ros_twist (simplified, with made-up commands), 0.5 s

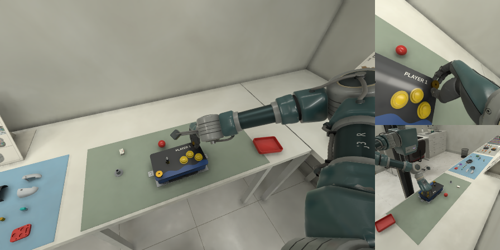R 512 -207 65, -1 -1 -100, 99 -15 -1, 17, tips 16 31 124, 24 62 125, 6 62 125, -10 43 56, -22 42 51. Base. Head -20 46. Camera 129 -33 607, 65 -24 -72, -34 -94 0

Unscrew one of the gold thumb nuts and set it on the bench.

twist: {linear: {x: -0.001, y: 0.001, z: 0.000}, angular: {x: 0.00, y: 0.00, z: 0.73}}
gripper: {position: 0.017}
thumb: {thumb_x: -0.002, thumb_y: -0.031, thumb_z: 0.010}
index: {index_x: 0.003, index_y: 0.016, index_z: 0.005}
middle: {middle_x: 0.000, middle_y: 0.014, middle_z: 0.004}
ring: {ring_x: 0.000, ring_y: 0.000, ring_z: 0.000}
little: {little_x: 0.000, little_y: 0.000, little_z: 0.000}
cmd_vel: {linear: {x: 0.000, y: 0.000}, angular: {z: 0.000}}
head: {pan: 0.00, tilt: 0.00}
